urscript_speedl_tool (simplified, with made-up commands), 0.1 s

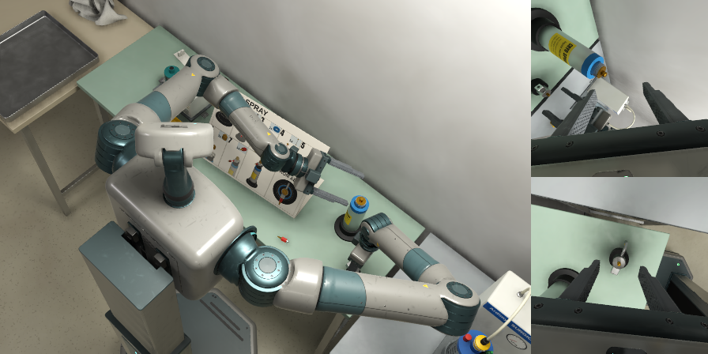R 396 1661 673, 0 100 -1, -63 -1 -77, 74. L 358 1497 850, 92 34 -19, 39 -74 55, 88. Base. Camera 1761, 6 86 51, 100 -7 0

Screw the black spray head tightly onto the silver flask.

right: speedl(in_tool([0.000, 0.000, 0.000, 0.00, 0.00, 0.00]), a=5)
right: rq_move(107)
left: speedl(in_tool([0.021, -0.054, -0.001, -0.01, 0.02, 1.33]), a=5)
left: rq_move(67)
set_base([0.000, 0.000, 0.00])
